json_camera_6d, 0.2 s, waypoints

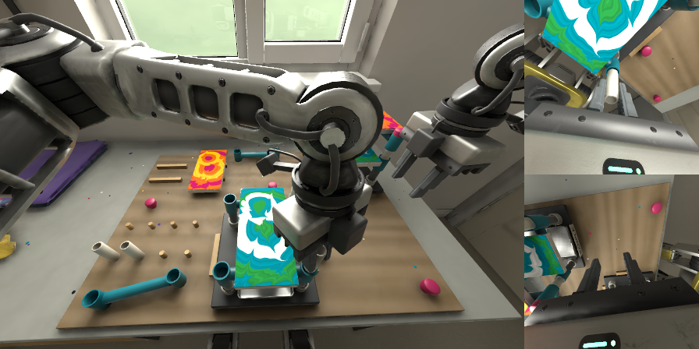R 288 15 345, 0 71 70, 14 70 -70, 42. L 82 123 263, 11 82 57, 85 -37 37, 21. Base. Head -2 45. Camera 463, 0 -71 -71
{"right": {"position": [0.288, 0.015, 0.345], "rotation": [0.990, -0.097, 0.098, 0.138, 0.696, -0.705], "gripper": 0.042}, "left": {"position": [0.082, 0.123, 0.263], "rotation": [-0.517, -0.440, 0.735, 0.849, -0.372, 0.375], "gripper": 0.021}, "base": [0.000, 0.000, 0.000], "head": [-0.037, 0.784]}

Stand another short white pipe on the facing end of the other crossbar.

{"right": {"position": [0.288, 0.015, 0.345], "rotation": [0.990, -0.097, 0.098, 0.138, 0.696, -0.705], "gripper": 0.042}, "left": {"position": [0.081, 0.132, 0.272], "rotation": [-0.517, -0.440, 0.734, 0.849, -0.373, 0.374], "gripper": 0.000}, "base": [0.000, 0.000, 0.000], "head": [-0.038, 0.784]}
